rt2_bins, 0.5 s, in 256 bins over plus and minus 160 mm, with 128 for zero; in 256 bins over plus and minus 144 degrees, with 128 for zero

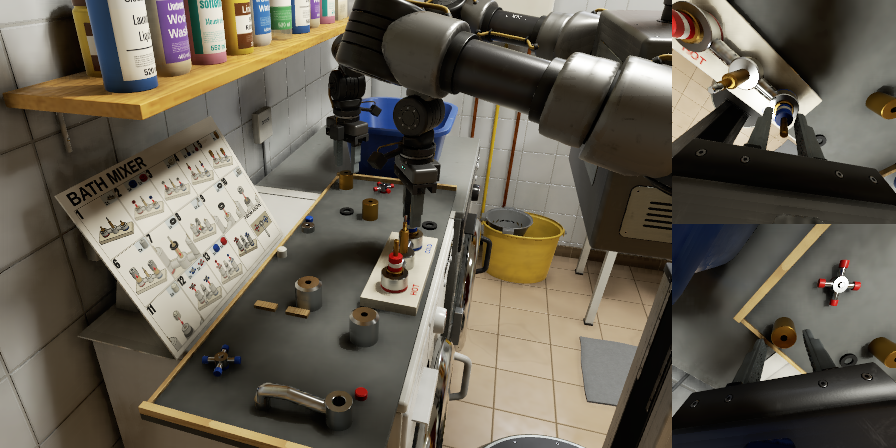R 631 -356 926, 0 0 -100, -86 51 0, 52. L 408 -64 950, 0 0 -100, 49 -87 0, 31. Base. Camera 275 831 1407, 27 -84 -47, -95 -31 -1

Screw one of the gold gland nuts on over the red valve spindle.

0 128 128 103 128 128 128 135 128 128 133 128 128 128 174 128 128 128
